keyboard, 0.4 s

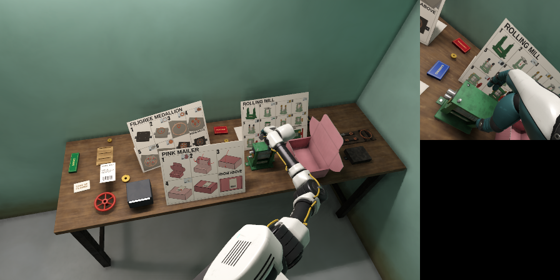R 336 1128 914, 1 100 2, -22 -1 97, 71, tips 15 4 124, 24 90 126, 6 89 126, -10 42 59, -22 41 54. Base. Camera 1319, 3 77 63, 100 -3 0

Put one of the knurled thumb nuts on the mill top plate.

> d1 r12 s1 ring 0 0 5 little 0 0 4
